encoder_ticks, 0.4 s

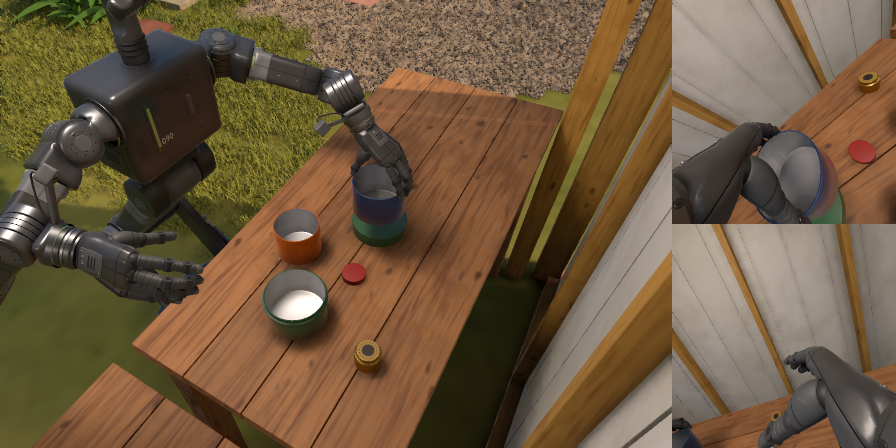R joints 25 68 15 113 -94 57 -119, 475 -343 1238, 43 78 -46, 90 -37 21, 96, tips 15 -12 123, 21 106 124, 4 106 125, -13 107 122, -28 104 102. L joints 71 28 -50 98 44 -96 44, 560 128 1053, 0 0 -100, -100 7 0, 96, tips 15 20 120, 22 -114 120, 4 -114 122, -12 -110 120, -28 -103 103. Torso joints 308. Base. Camera 932 -595 1792, -38 56 -73, 84 54 -3
2332,2824,2215,3335,979,2694,692,96,15,-12,123,21,106,124,4,106,125,-13,107,122,-28,104,102,2859,2368,1483,3157,2548,953,2553,96,15,20,120,22,-114,120,4,-114,122,-12,-110,120,-28,-103,103,308,0,0,2048

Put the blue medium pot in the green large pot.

2332,2825,2215,3336,979,2694,693,96,15,-12,123,21,106,124,4,106,125,-13,107,122,-28,104,102,2890,2242,1433,3124,2545,962,2558,96,11,-15,125,20,-86,127,5,-100,124,-11,-101,122,-28,-104,103,307,0,0,2048
